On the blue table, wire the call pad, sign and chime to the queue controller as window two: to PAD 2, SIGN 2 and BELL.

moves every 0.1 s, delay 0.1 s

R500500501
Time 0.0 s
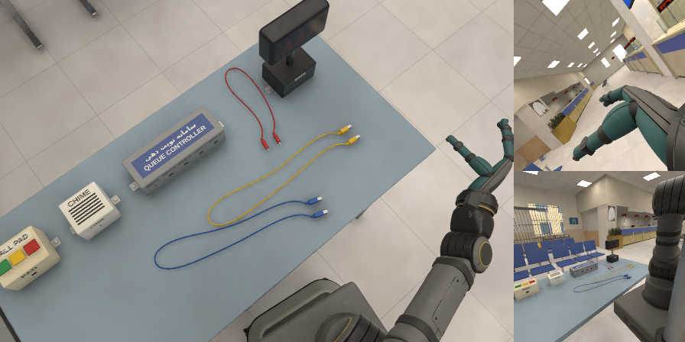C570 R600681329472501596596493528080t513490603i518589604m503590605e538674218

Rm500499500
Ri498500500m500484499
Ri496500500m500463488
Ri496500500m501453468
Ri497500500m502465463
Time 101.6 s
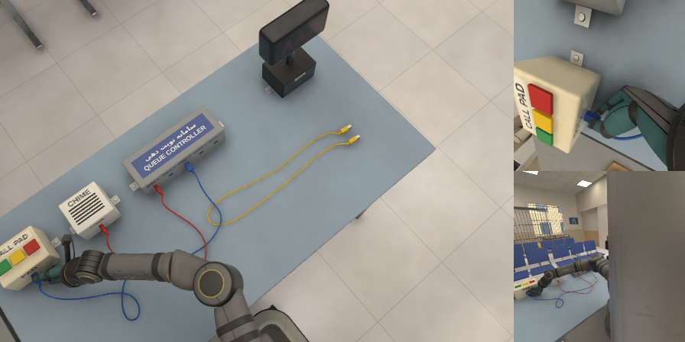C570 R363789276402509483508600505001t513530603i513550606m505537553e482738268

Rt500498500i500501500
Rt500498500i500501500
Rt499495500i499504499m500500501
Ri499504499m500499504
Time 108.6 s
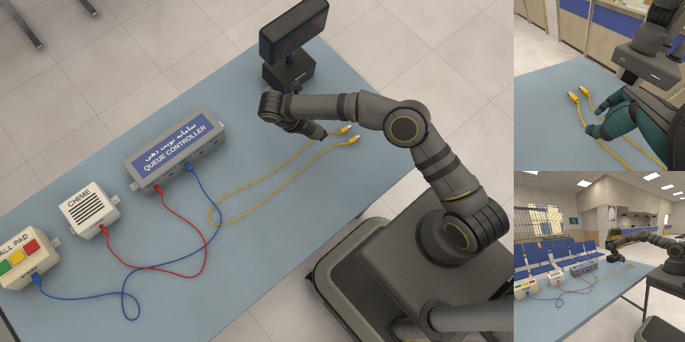C570 R544781379523589539577508436012t512522605i513557605m506537562e581714350

R529514509491520492500e503521508
R524517507494512495500e505513506
R520517505498505498500
R513512502
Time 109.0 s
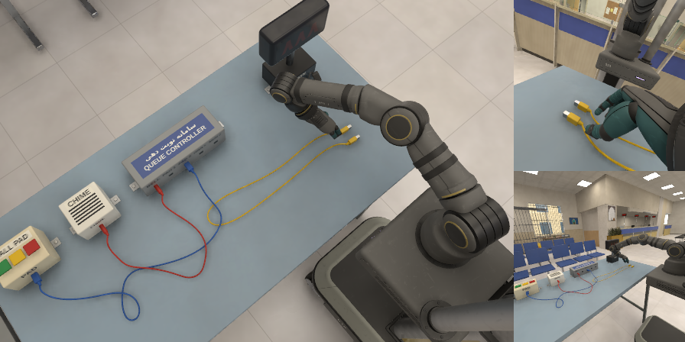C570 R557786382542589519556492418012t512522605i513557605m506537562e584722355

hold
hold
hold
R507506505
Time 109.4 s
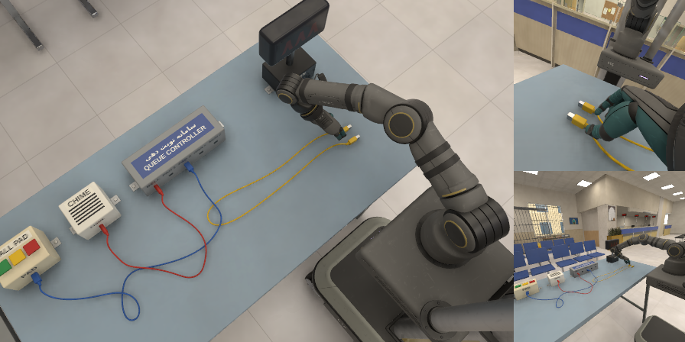C570 R559788382541589520556492418012t512522605i513557605m506537562e585721355

R512513508
R513518509
R509516506
R505510503
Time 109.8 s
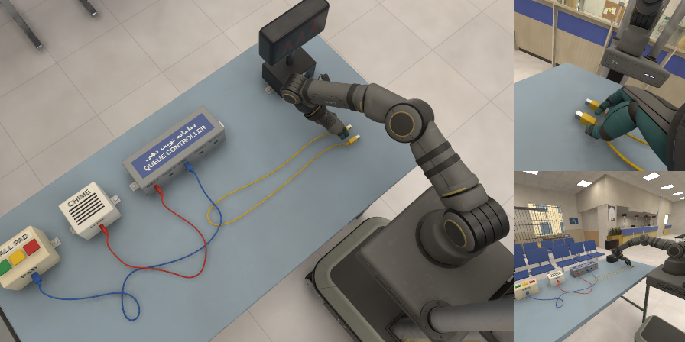C570 R563794385541589519556492418012t512522605i513557605m506537562e586724357

hold
hold
Rt500504500i500497500
Rt500506500i500495500
Ri500494500
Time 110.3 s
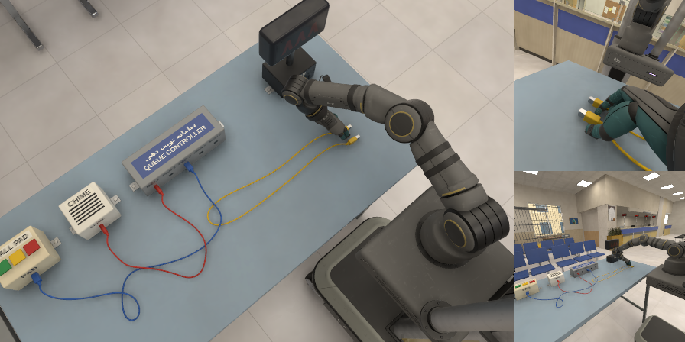C570 R564795385541589520556492418012t513522605i513557605m506537562e587724357

Rt500505500i501494500
Rt500505500i501494500
R500500500t499503500i500497500
Rt500504498i501495498
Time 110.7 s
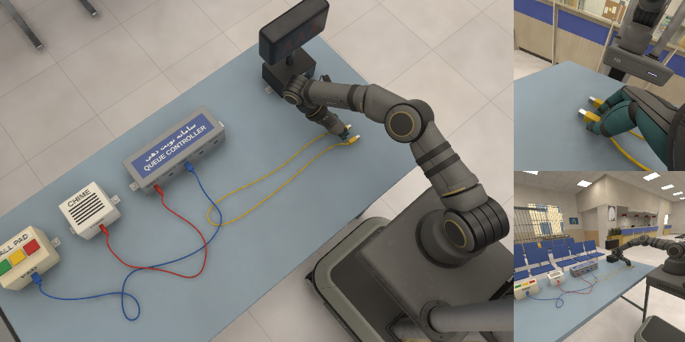C570 R564795385541589520556492418004t513528605i513551606m506537562e587724357

Rt500508497i501491497m500500498
Rt500510496i502490496m500500497
R500496500t500506498i501495498
R500491499t500504499m500500497
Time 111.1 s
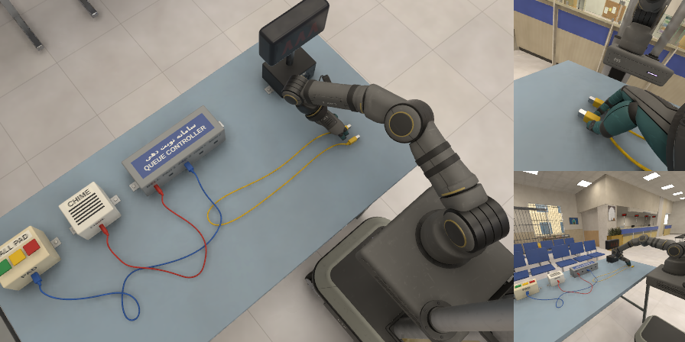C570 R564795385541589520556492418002t513528604i513549605m506537560e587724357

R499483499i500496499
R498477499m500500497
R497473499t500505499
R498474498
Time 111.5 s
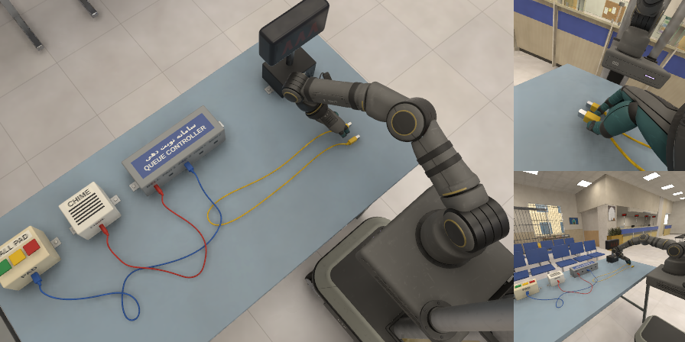C570 R563790385541589520556492418003t513528604i513550605m506537557e587721357

R499482499
R500491500
R500498500499500499500
R500499500
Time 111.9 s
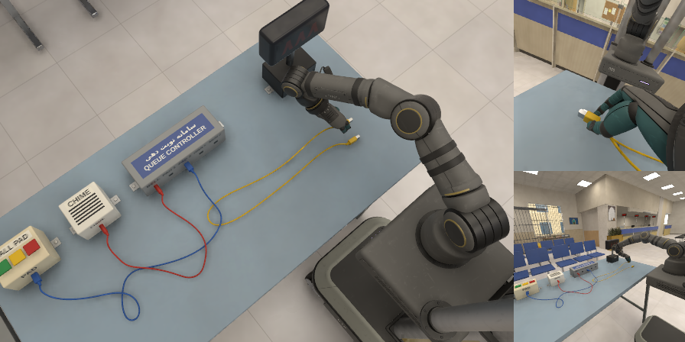C570 R562783384541589520556492418003t513528605i513550606m506537556e588717356

hold
hold
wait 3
R501501501
hold
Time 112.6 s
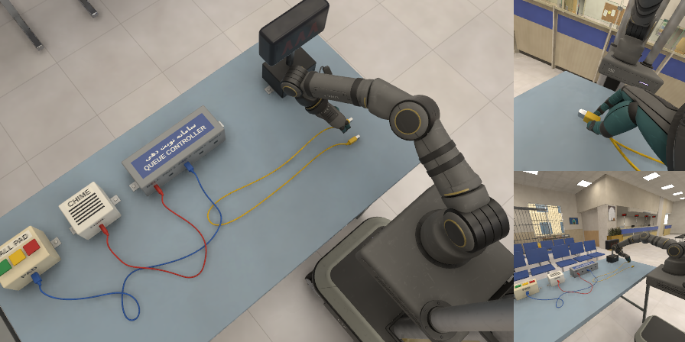C570 R562783384542589519556491418003t513528605i513550606m506537556e587718356

hold
hold
R491499495505494504500
R481499490510487508500
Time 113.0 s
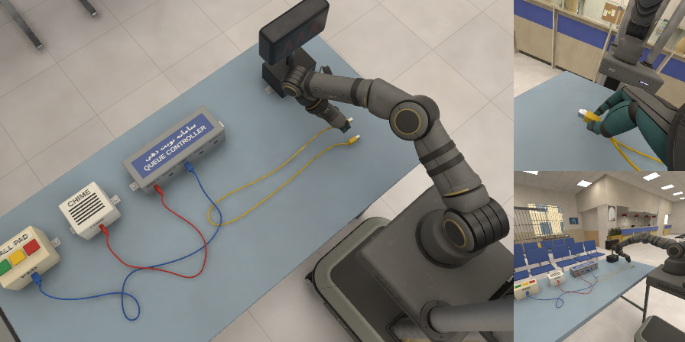C570 R562783384541589521558493419003t513528605i513550606m506537556e587717356

R470499485514480513500
R465499483515476517500t501506498i501494498
R461500482516474520500t501507498i501493498m500500499
R460500481515472522500t501508497i501492497m500500498
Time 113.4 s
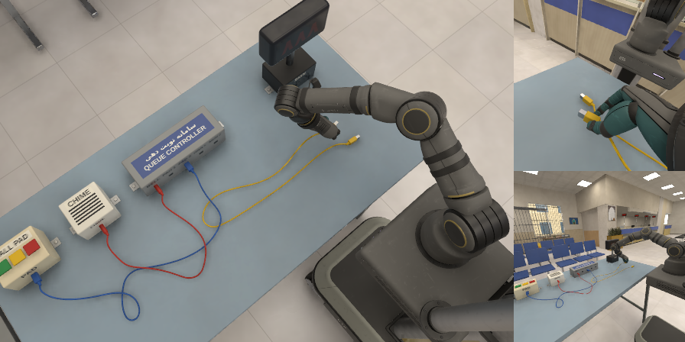C570 R551783380519589542575515435002t513528604i513550605m506537556e588709352

R459500481513472524500t501509497i501491497
R460500483511471525500t502510497i502490497m500500498
R459500484509471527500t502511497
R459501484507471527500
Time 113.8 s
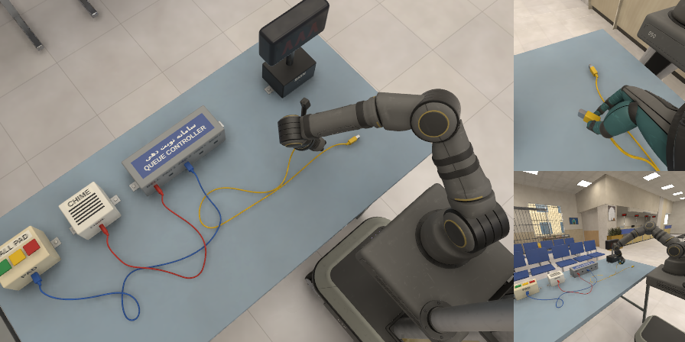C570 R535783374476580556583547469002t514529604i513549605m506537554e590698347

R459502485504472528500t501510497i501490496m500501499
R459502486501472528500
R459502487499471528500
R458501487497471528500
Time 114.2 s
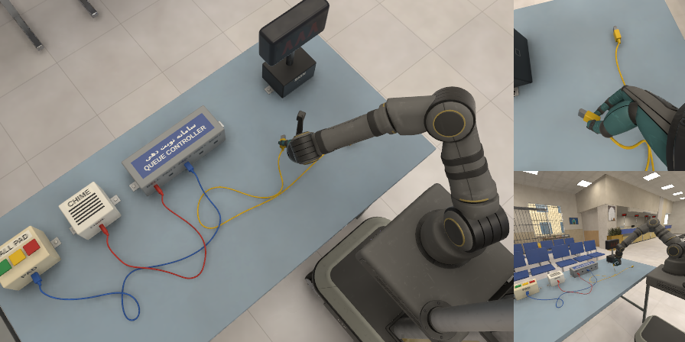C570 R518784367433561542567574499002t514529604i513550605m506538553e595692345

R458502487494471527500
R457503488491471527500
R458504489489472525500
R459504492489473524500
